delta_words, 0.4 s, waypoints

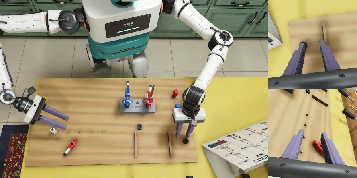R -274 991 293, 81 53 -25, 1 -43 -90, 46. L 274 995 241, 1 93 -37, -100 0 -4, 38. Base. Camera 1103, 4 90 43, 100 -5 0

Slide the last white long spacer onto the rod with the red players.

R left 50 down 11 near 19 tipaway 10 ccw 17 tipleft 15 L right 0 B500500500
